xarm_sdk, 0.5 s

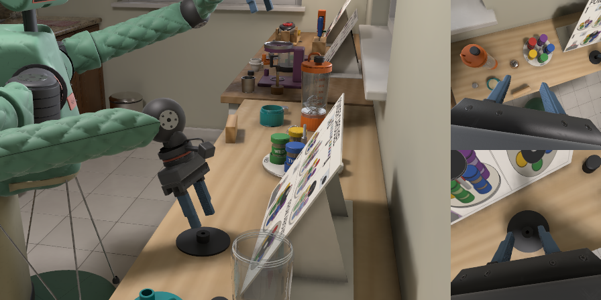R 447 -729 60, 31 -23 -92, -60 -80 0, 50. L 712 -170 404, 25 -33 -91, -80 -61 0, 61. Camera 307 -1674 575, 18 91 -36, 98 -20 0
right.set_servo_cartesian([446.8, -728.6, 60.3, -179.8, -22.9, -36.7])
right.set_gripper_position(383)
left.set_servo_cartesian([711.8, -170.1, 404.5, 179.9, -24.2, -52.7])
left.set_gripper_position(469)

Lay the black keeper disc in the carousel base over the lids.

right.set_servo_cartesian([446.6, -729.2, 23.0, -180.2, -23.1, -36.0])
right.set_gripper_position(74)
left.set_servo_cartesian([711.7, -170.2, 404.5, 179.9, -24.2, -52.7])
